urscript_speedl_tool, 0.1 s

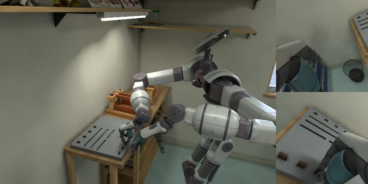R -66 865 1236, 0 100 0, -90 0 43, 0, tips 21 45 153, 25 68 155, 9 53 86. L 69 654 863, 0 100 0, 100 0 2, 119, tips 22 14 152, 30 -130 154, 6 -130 154. Base. Camera 920, 1 37 93, 100 -2 0

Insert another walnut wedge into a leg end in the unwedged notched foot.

speedl(in_tool([0.000, 0.001, -0.070, 0.00, 0.00, 0.00]), a=5) # right
rq_move(255) # right
set_thumb([0.000, 0.000, 0.000]) # right
set_index([0.000, 0.000, 0.000]) # right
set_middle([0.000, 0.000, 0.000]) # right
speedl(in_tool([0.000, 0.000, 0.000, 0.00, 0.00, 0.00]), a=5) # left
rq_move(0) # left
set_thumb([0.000, 0.000, 0.000]) # left
set_index([0.000, 0.000, 0.000]) # left
set_middle([0.000, 0.000, 0.000]) # left
set_base([0.000, 0.000, 0.00])
